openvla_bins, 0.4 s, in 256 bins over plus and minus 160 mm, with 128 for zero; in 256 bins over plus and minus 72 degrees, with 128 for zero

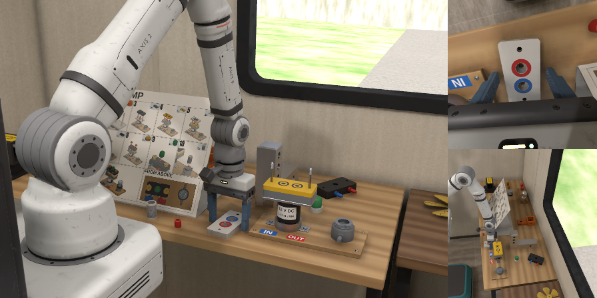R 11 168 1195, -1 94 33, -87 -17 47, 76. Base. Camera 566, 1 -94 -33

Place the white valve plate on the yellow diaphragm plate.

128 128 128 128 128 128 102 128 128 128
